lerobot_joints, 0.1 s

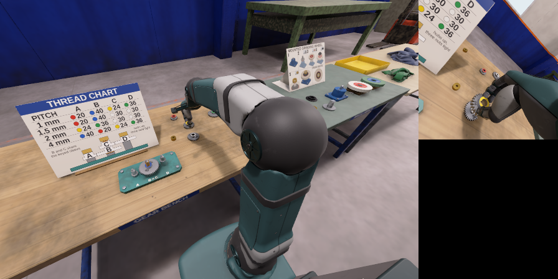R joints 0 3 108 32 0, 575 16 1009, 0 0 -100, 100 0 0, 21, tips 17 28 124, 21 64 125, 5 63 124. Torso joints 491. Base. Camera 16 142 1446, 66 -27 -70, -38 -93 0
{"j1.pos": -0.1, "j2.pos": 3.4, "j3.pos": 107.9, "j4.pos": 31.6, "j5.pos": -0.2, "grip.pos": 22, "thumb_x.pos": 16.6, "thumb_y.pos": 27.6, "thumb_z.pos": 124.0, "index_x.pos": 21.3, "index_y.pos": 64.0, "index_z.pos": 125.1, "middle_x.pos": 4.7, "middle_y.pos": 62.7, "middle_z.pos": 123.5, "t1.pos": 490.9, "forward.pos": 0.0, "left.pos": 0.0, "turn_left.pos": 0.0}

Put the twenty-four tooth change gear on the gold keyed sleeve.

{"j1.pos": -6.3, "j2.pos": 0.0, "j3.pos": 111.6, "j4.pos": 31.3, "j5.pos": -0.1, "grip.pos": 6, "thumb_x.pos": 18.7, "thumb_y.pos": 43.9, "thumb_z.pos": 119.5, "index_x.pos": 20.4, "index_y.pos": 50.8, "index_z.pos": 120.7, "middle_x.pos": 4.8, "middle_y.pos": 61.1, "middle_z.pos": 123.0, "t1.pos": 490.9, "forward.pos": -0.1, "left.pos": 0.0, "turn_left.pos": 0.0}
